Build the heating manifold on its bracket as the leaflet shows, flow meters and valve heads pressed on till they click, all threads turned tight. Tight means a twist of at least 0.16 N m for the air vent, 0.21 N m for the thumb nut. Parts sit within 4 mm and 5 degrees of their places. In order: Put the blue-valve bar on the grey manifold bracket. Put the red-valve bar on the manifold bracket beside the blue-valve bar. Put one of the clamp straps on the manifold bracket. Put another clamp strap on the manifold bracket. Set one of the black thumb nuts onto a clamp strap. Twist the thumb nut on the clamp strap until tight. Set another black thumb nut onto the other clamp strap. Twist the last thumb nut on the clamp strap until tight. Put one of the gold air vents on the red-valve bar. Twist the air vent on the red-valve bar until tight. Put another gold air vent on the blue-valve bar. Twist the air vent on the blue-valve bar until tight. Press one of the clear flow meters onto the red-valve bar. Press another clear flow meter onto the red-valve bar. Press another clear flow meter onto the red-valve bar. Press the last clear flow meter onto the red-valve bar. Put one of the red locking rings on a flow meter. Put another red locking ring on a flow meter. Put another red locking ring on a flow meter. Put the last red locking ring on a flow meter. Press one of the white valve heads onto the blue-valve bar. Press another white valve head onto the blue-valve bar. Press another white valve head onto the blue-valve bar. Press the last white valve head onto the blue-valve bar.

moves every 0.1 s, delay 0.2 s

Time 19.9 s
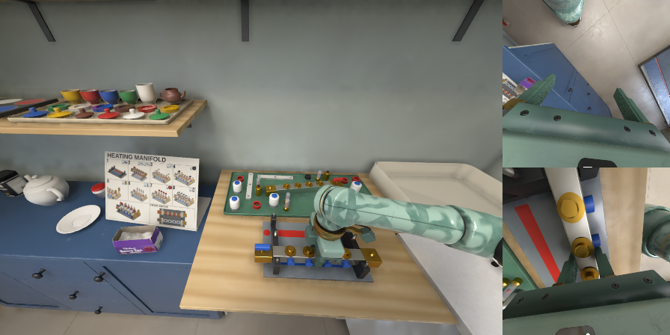C536 R545622313499600501493500400032e613566287 L380579255500600500419500442110e370535185 E494536

hold
R500500499500500500500
R500493499
R500481499
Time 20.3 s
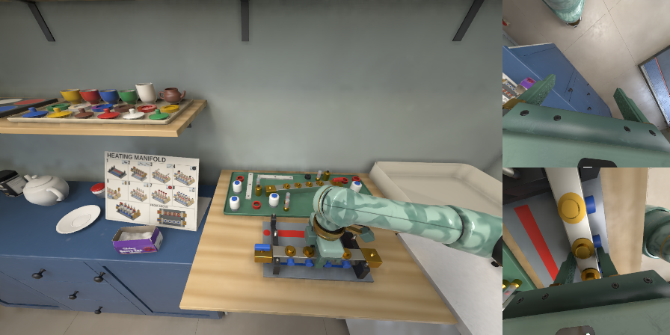C536 R545622313500600500493500400039e612566287 L380579255500600500419500442110e370535184 E494536

R500469505
R500462513500499500500
R501469525500498500503
R501487538500496500500
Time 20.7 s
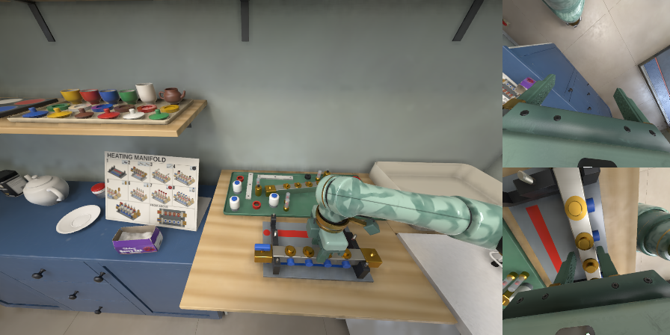C536 R545613314500600500493500400039e613562288 L380579255500600500419500442110e370535185 E494536

R501500548500495500500
R502505553500495500500e479510515
R502507553500495499503
R502508551500495499500
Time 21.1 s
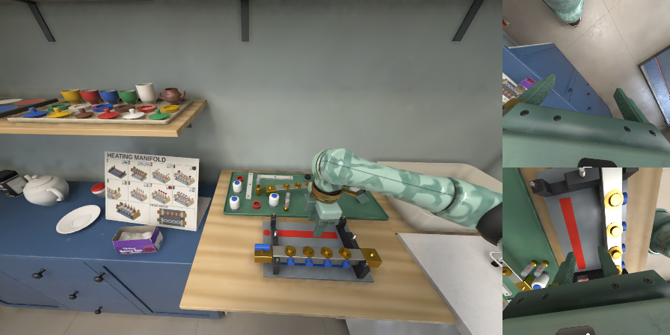C536 R546608331500600500499500400042e609558293 L380579255500600500419500442110e370535185 E494536

R501506551501495500500
R502506551501496500500
R502506547501496500503
R502505540501496500500
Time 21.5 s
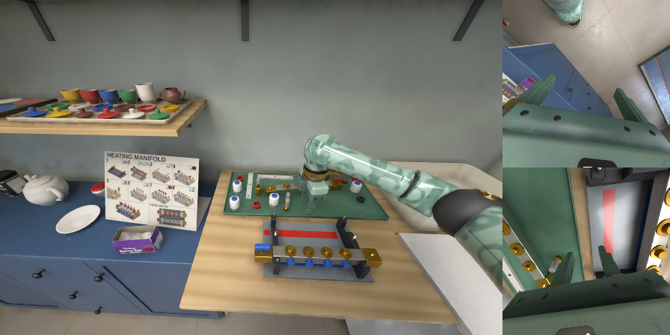C536 R546610352500600499506499400045e598561300 L380579255500600500419500442110e370535184 E494536

R501504527
R501502512
hold
hold
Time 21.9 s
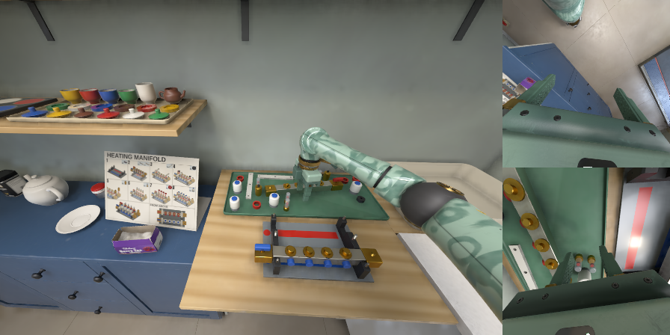C536 R547612366499600499510499401048e586562305 L380579255500600500419500442110e371535184 E494536

R500500500
B502499500
B506496500
B512493500
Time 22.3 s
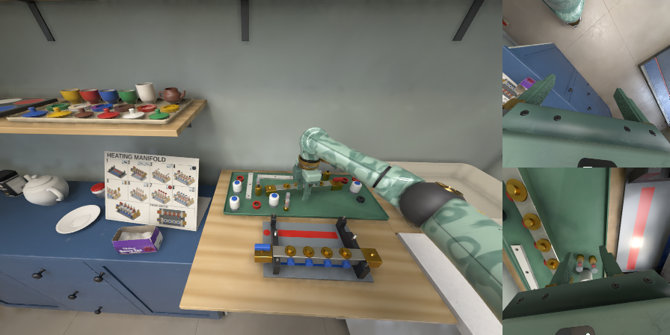C536 R547612367500600499510500401048e586562306 L380579255500600500419500442110e370535184 E494536

B518489501
B524486501
B527484501
B527484501
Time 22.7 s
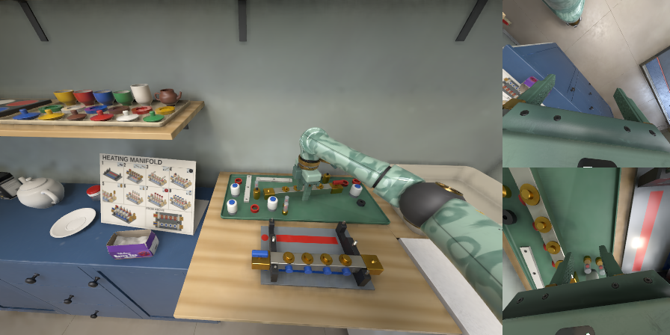C535 R547612367500600500510500401048e586562305 L380579255500600500419500442110e370535184 E494536

B526485501
B523487501
B519489500
B513492500
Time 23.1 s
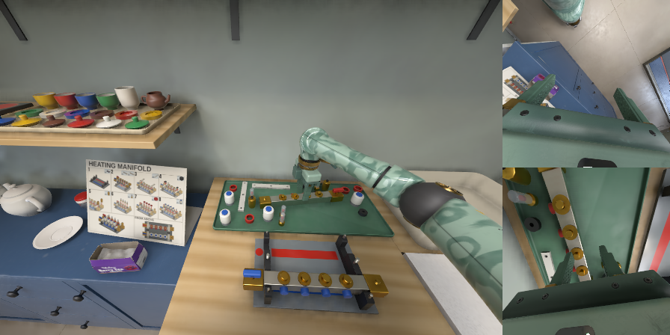C536 R547612367500600500510500401048e585562304 L380579255500600500419500442110e370535183 E494536

B507496500
hold
hold
hold
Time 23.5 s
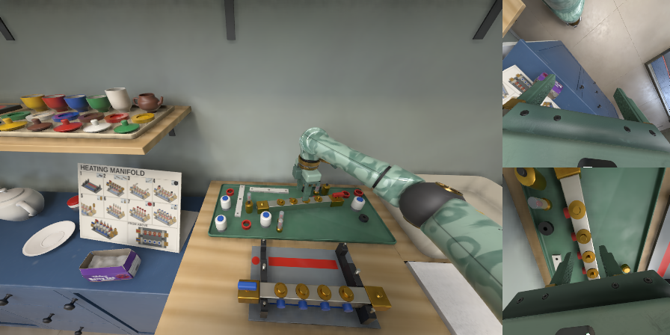C536 R547612367500600499510499401048e586562305 L380579255500600500419499442110e370535184 E494536

hold
hold
hold
hold
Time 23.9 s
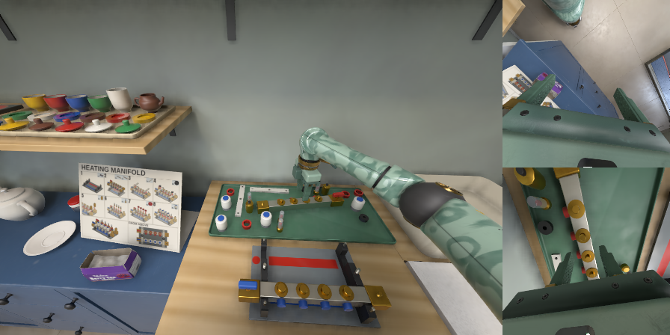C536 R547612367500600500510500401048e586562306 L380579255500600500419500442110e370535184 E494536

R499509500
R499518500500501500500
R499525500
R499526500
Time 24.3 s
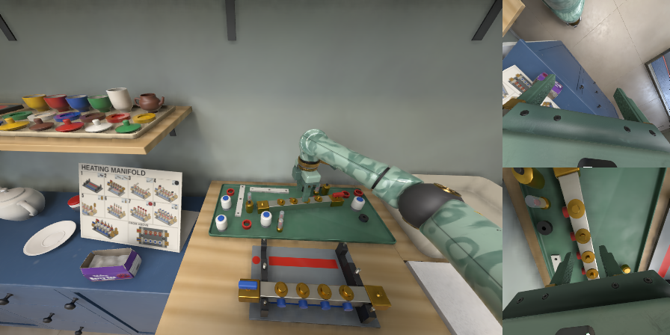C536 R547615367500600499510500400048e586563306 L380579255500600500419500442110e370535185 E494536

R500526499
R501521499
R501512500
R500504500
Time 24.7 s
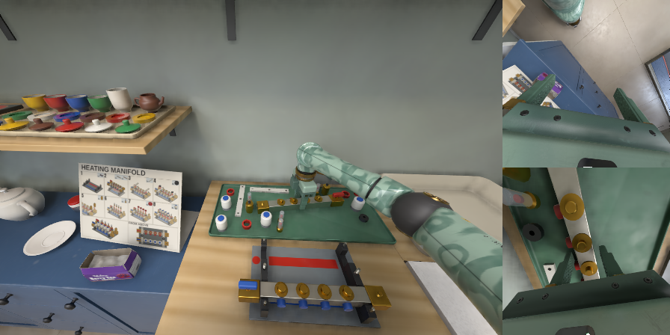C536 R547625367500600499509499400048e584568305 L380579255500600500419500442110e371535184 E494536

hold
R500499499500500500493
hold
R500499500500500500493
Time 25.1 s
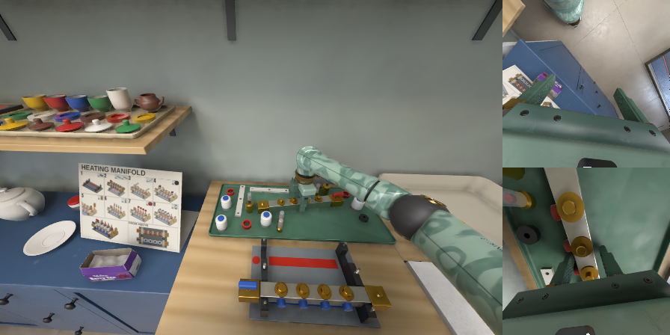C536 R547627367500600500509500400047e583570304 L380579255500600500419500442110e371535184 E494536

R500500500
R500500500500500500493
hold
hold
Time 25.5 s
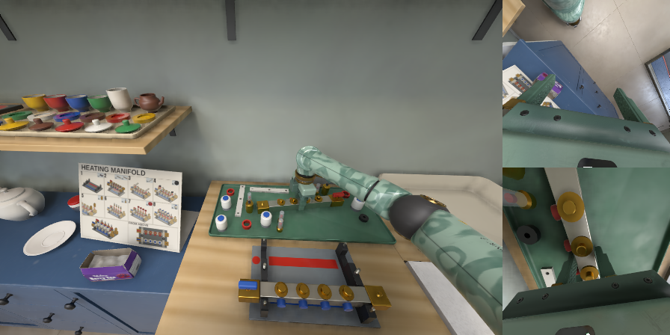C536 R547627367500600500509500400032e583570304 L380579255500600500419500442110e371535184 E494536

hold
R500500499500500500493
R500497499
R500486499
R500471499500498500500
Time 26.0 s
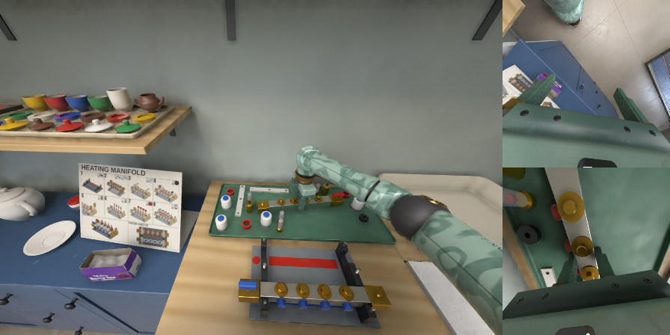C536 R547627367500600500509500400032e583570304 L380579255500600500419500442110e370535184 E494536

R499454496500493500500
R498445491500486500500
R496450484500474500500
R496460478500463500500
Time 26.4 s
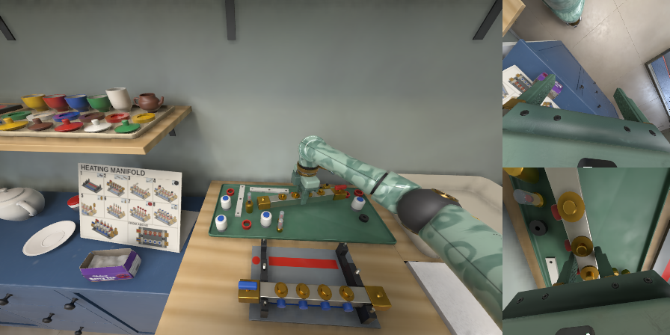C536 R547615365500600499516500401032e586566304 L380579255500600500419500442110e370535184 E494536

R495476474499458500500
R494486472499457500500
R494493472499457500500
R494494472499458501500
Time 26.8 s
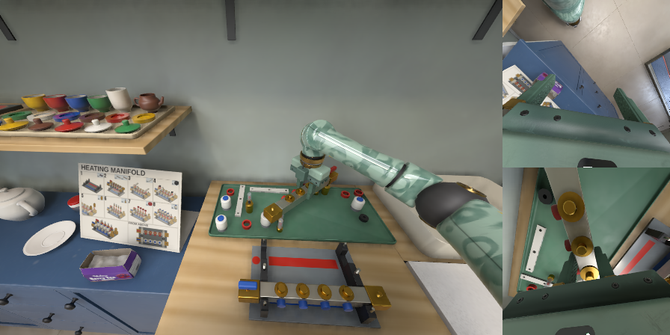C536 R545603356500600500564500423032e592560303 L380579255500600500419500442110e370535184 E494536

R494495472499458501500
R495495472500458501500
R495496472500457500500
R494496472499458500500e505511493
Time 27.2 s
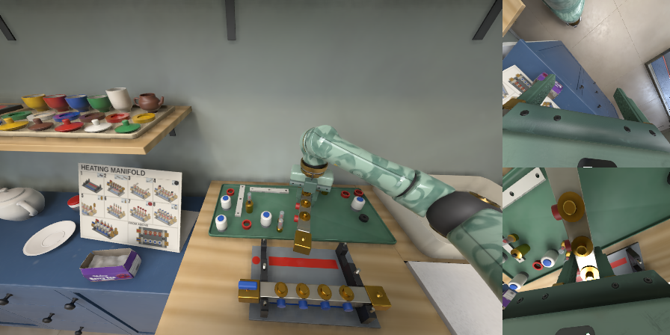C536 R542602344500600500597500476032e596563300 L380579255500600500419500442110e370535184 E494536

R494496472499458500500e503511494
R494496472499457501500e504508494
R495496472500458500500e506500496
R495496472500458500500e506500496
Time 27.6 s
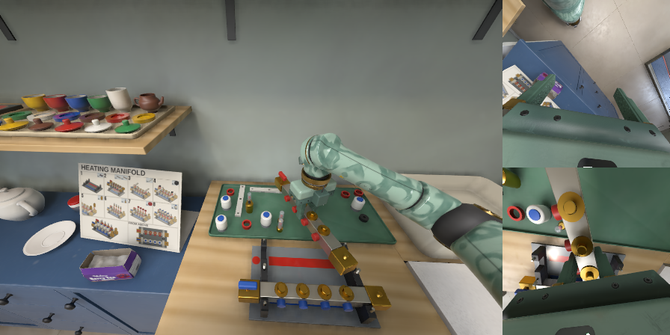C536 R540602333500600500593500538032e599568297 L380579255500600500419500442110e370535184 E494536

R494496472499457500500e506498497
R494497472499458501500e505499497
R494500472499459501500e505500497
R495505474499463500500e503505496
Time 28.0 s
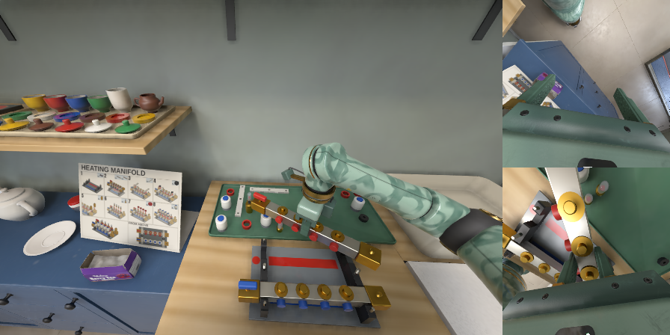C536 R537602321500600500552500585032e601569295 L380579255500600500419500442110e370535184 E494536

R497513482499474500500e501512494
R498518491500488500500e500517492
R500512497500497500500e500512494
R500502499e500503498
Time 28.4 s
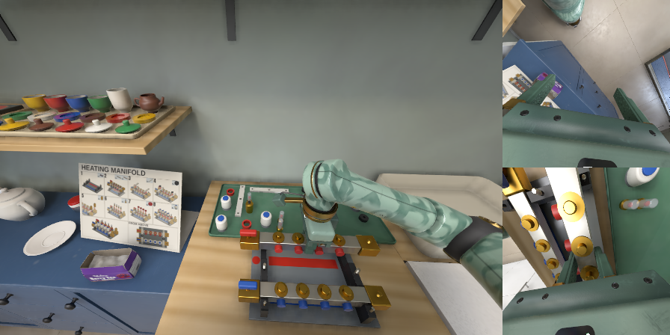C536 R536606313500600500508500600032e602572293 L380579255500600500419500442110e370535185 E494536

Re501499500
hold
R500498500500500501500
R501503499501500502500
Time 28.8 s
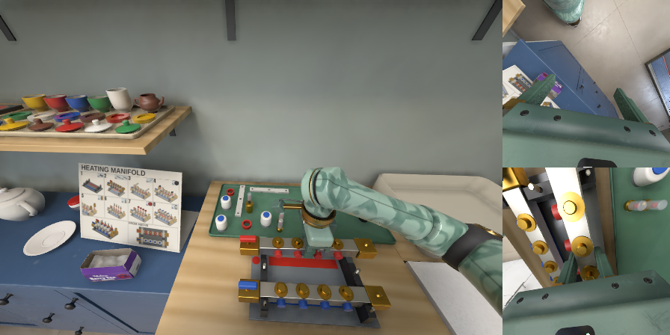C536 R536609312500600500507500600032e601576291 L380579255500600500419500442110e370535184 E494536

R503507498502500503500
R503507498
R501505499501500501500
R500506500
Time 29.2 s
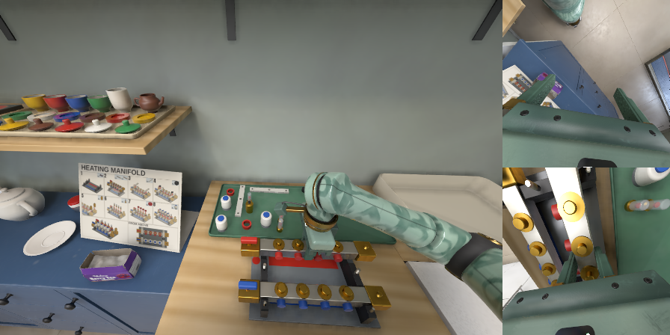C536 R536612312497600502507498600032e602579289 L380579255500600500419500442110e370535184 E494536

R500506499
R500503499
R500499499
hold
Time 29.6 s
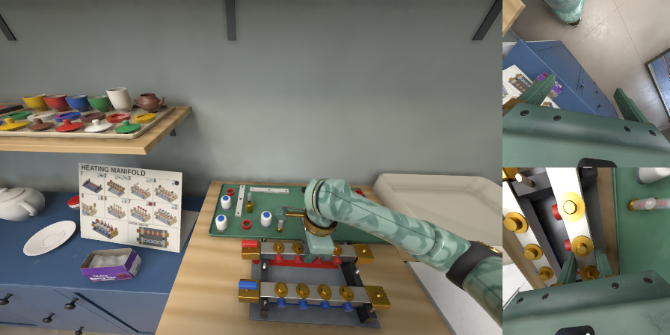C536 R536615312497600502507498600032e602582286 L380579255500600500419500442110e371535184 E494536

hold
R500503499
R500510499
R500512499
R500510499
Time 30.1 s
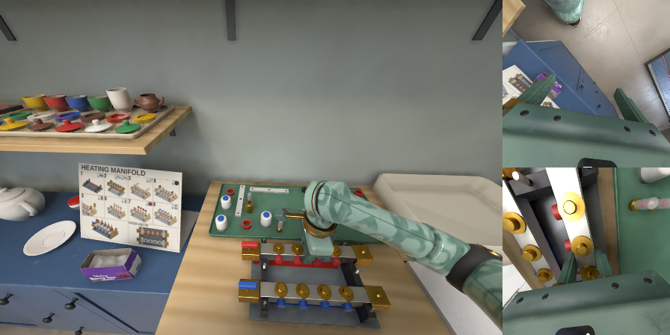C536 R536617312497600502507498600032e602583285 L380579255500600500419500442110e370535184 E494536

R500505499
hold
hold
R500501499500499499510
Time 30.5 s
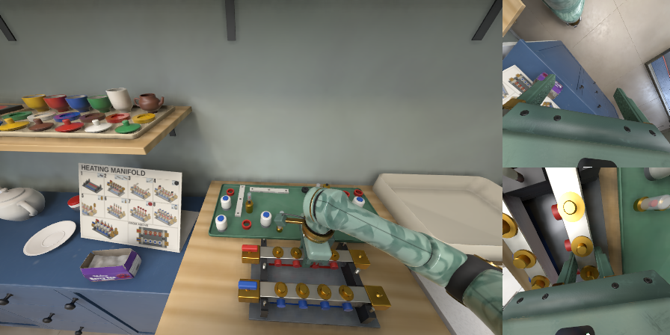C536 R536621312496600503508498600032e602587282 L380579255500600500419500442110e370535184 E494536

R500501499500499499508
hold
hold
R500498500
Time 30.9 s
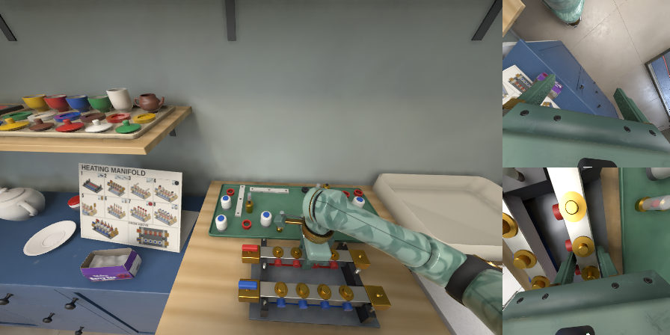C536 R536621312497600502507498600040e602587283 L380579255500600500419500442110e370535185 E494536

R500488500
R500476501500501500500
R496465506500505500500
R491463513500510500497
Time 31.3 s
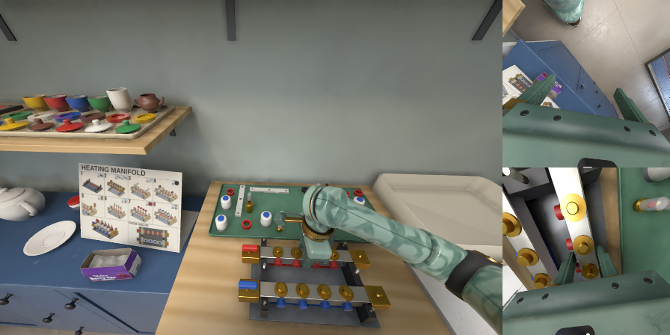C536 R536618312497600502507498600040e602586284 L380579255500600500419500442110e370535185 E494536

R481475524500519499500
R472492534500526500500
R467502538501530502500
R466505540502532503497
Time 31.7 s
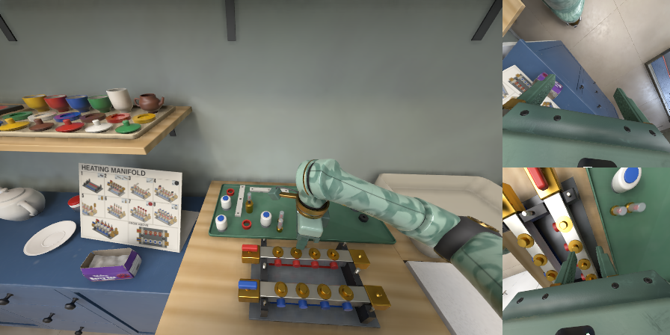C536 R531606319498600503526498596037e599574294 L380579255500600500419500442110e370535185 E494536

R466506540503532504500e462506513
R466505540504532504500e461507511
R466505540505532504500
R467505541505532503497
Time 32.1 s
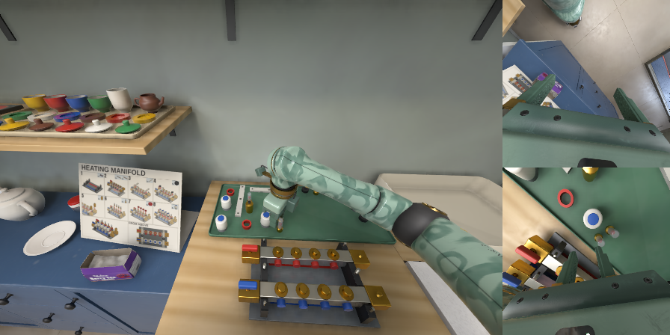C536 R517608336496600505566499575034e584573302 L380579255500600500419499442110e370535185 E494536

R467505541505532503500
R467505541506532503500
R467505541507532502500
R469505540507531501497
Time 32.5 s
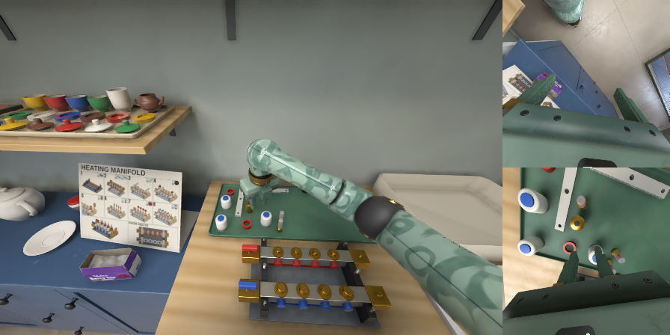C536 R503610353496599511593500538031e567573307 L380579255500600500419499442110e370535184 E494536

R473505535506527501500
R478504528505522501500
R488502517504513501500
hold
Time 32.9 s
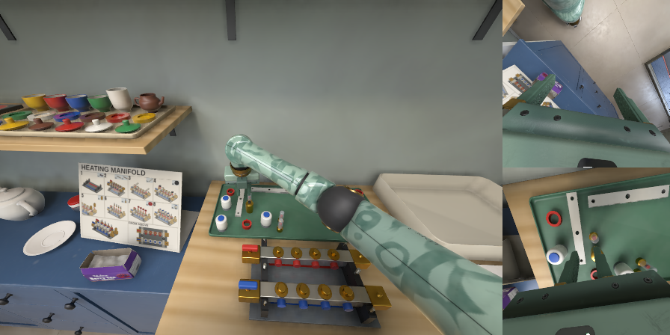C536 R492612369501598518600500497028e546567308 L380579255500600500419500442110e371535184 E494536

hold
hold
hold
hold
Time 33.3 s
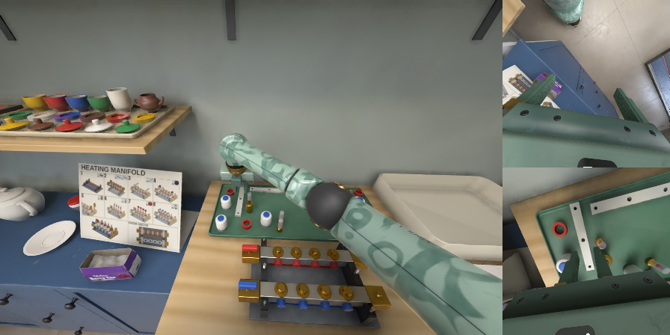C536 R489612371502598521599500490028e539564308 L380579255500600500419500442110e370535184 E494536

R500500499
R500501499
hold
hold
hold
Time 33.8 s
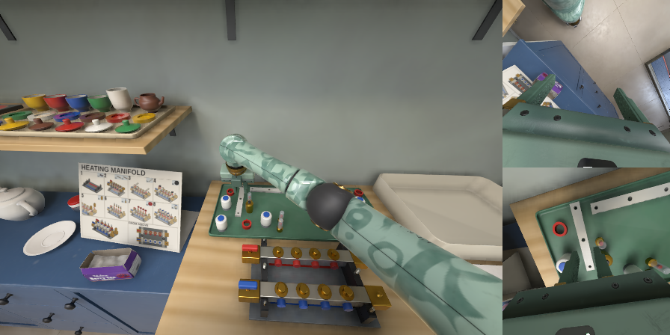C536 R489612371502598521599500490028e539564308 L380579255500600500419500442110e370535184 E494536

R498510498
R496520497500499499500
R497527498
R498528499
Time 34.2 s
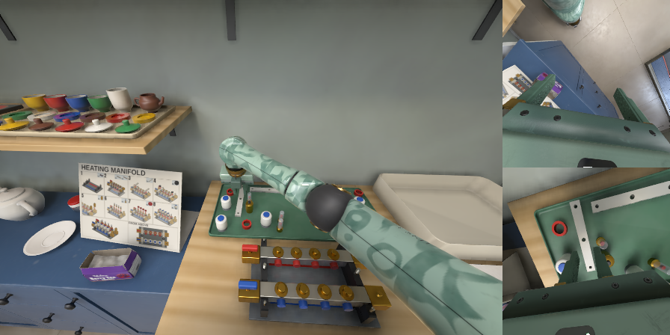C536 R489615371502598521599500490028e538565308 L380579255500600500419500442110e370535185 E494536

R500526499
R501521499
R500512500
hold
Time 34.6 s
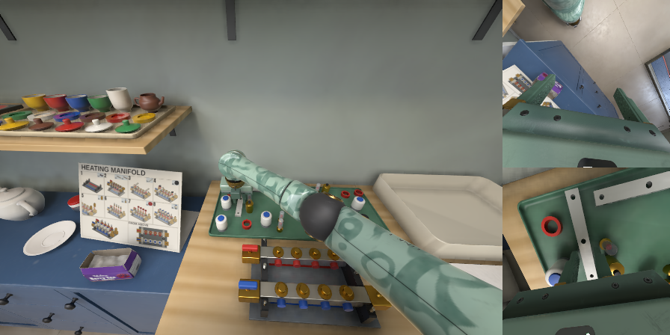C536 R488627371503598521600499491028e535568305 L380579255500600500419500442110e371535184 E494536

hold
R501499500500500500497
hold
R500500500499500500497
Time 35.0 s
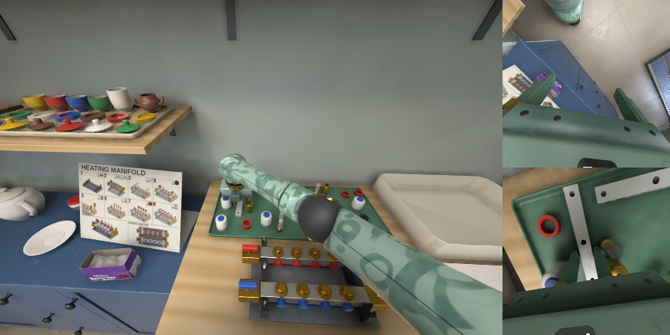C536 R488629371503598521600499491028e534569305 L380579255500600500419500442110e371535184 E494536

hold
R500499499500500500497
hold
R501499500500500500497
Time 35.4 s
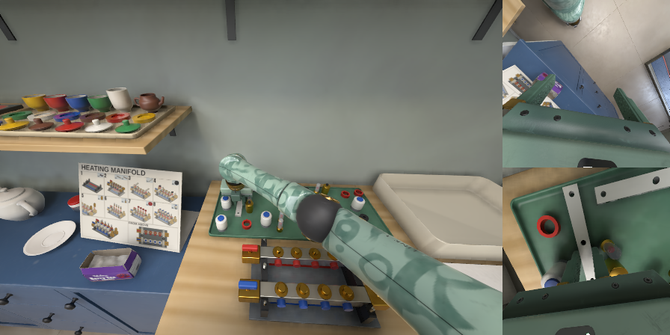C536 R488629371503598520600499491022e534569305 L380579255500600500419500442110e371535184 E494536

hold
hold
hold
hold
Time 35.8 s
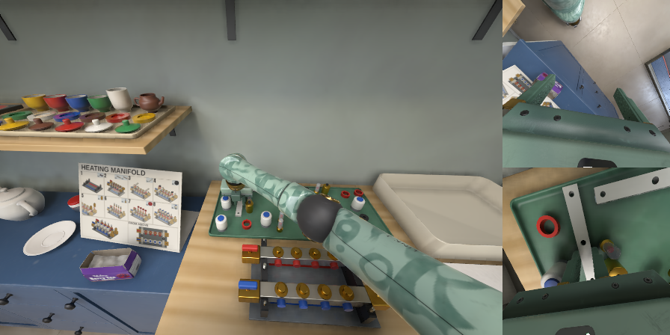C536 R488629371503598520600499491022e534569305 L380579255500600500419500442110e371535184 E494536

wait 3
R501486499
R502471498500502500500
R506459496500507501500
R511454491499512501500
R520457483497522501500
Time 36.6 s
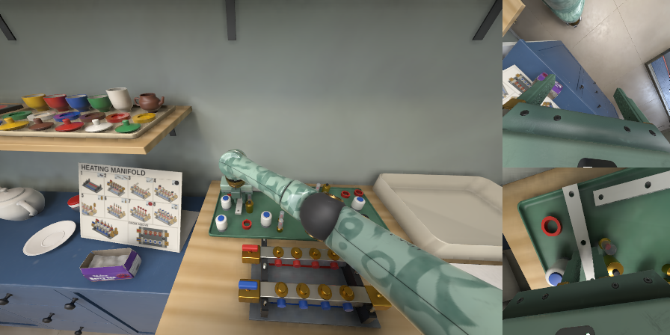C536 R489623370503598520599499490022e536568306 L380579255500600500419500442110e371535184 E494536

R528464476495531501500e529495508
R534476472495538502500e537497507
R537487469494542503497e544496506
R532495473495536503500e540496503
